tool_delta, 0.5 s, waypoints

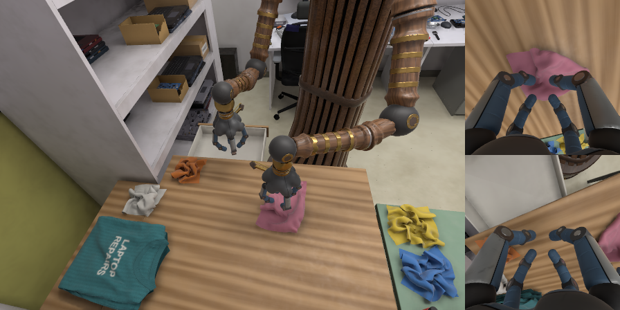R -90 762 736, 0 100 0, 21 0 -98, 44, tips 0 -32 179, 32 0 179, 0 32 179, -32 0 179. L 94 805 482, 1 100 2, -23 -1 97, 45, tips 0 32 178, 33 0 179, 0 -33 179, -32 0 179. Base. Camera 1699, -8 74 66, 99 11 0

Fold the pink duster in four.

R500500500500500500501t500500500i500500500m500500500r500500500 L580469516501502466501t500500500i500500500m500500500r500500500 B500500500
